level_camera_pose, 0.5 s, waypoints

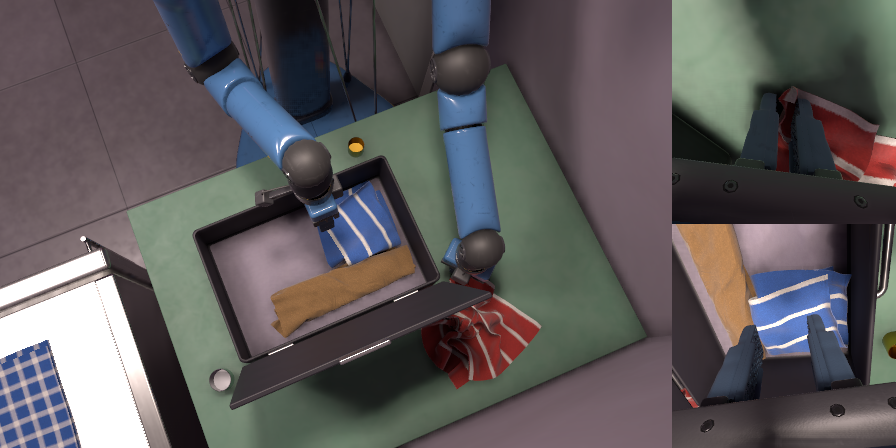R -26 1152 285, 8 99 -12, -38 14 91, 40. L 267 1326 207, 2 100 -1, 88 -2 -47, 15. Base. Camera 1339, 0 97 22, 100 0 0
R494788321508599488462514591040 L567831302502600499588498453015 B500500500

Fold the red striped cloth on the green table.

L568832301502600498588497453000
